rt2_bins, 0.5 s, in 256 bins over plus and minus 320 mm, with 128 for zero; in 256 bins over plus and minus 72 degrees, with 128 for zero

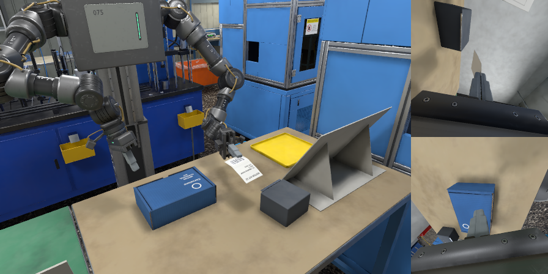R 482 -86 164, 23 25 -94, -92 -25 -29, 0. L 580 258 152, 99 -11 -6, 6 -1 100, 0. Base. Camera 1286 -210 633, -81 39 -43, 45 89 -4

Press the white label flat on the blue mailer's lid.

0 142 132 127 126 130 148 255 101 88 129 127 126 124 255 128 128 128
